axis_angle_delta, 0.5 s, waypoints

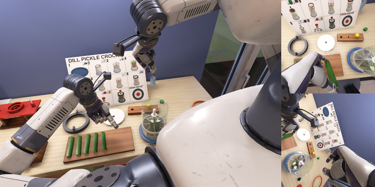R 436 -12 335, -9 -41 -91, 97 18 -18, 9, tips 15 30 124, 16 64 126, 6 44 74, -10 40 66, -22 40 59. L 432 160 128, -54 -37 -76, -80 -7 60, 67, tips 15 10 124, 16 -101 125, 6 -45 63, -10 -42 57, -22 -41 51. Base. Camera 2 203 621, 72 -29 -63, -39 -92 -2

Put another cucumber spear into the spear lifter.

right position: 3.3 6.1 7.5; rotation: -0.02 0.01 1.00 57.3; thumb: 0.0 0.0 0.0; index: 0.0 0.0 0.0; middle: 0.0 0.0 0.0; ring: 0.0 0.0 -0.1; little: 0.0 0.0 0.0
left position: -0.4 -2.0 7.6; rotation: -0.32 0.80 0.50 44.7; gripper: 5.2; thumb: 0.0 -1.4 0.3; index: 0.0 1.5 0.3; middle: 0.0 0.0 0.0; ring: 0.0 0.0 0.0; little: 0.0 -0.1 0.0
base: 0.0 0.0 0.0
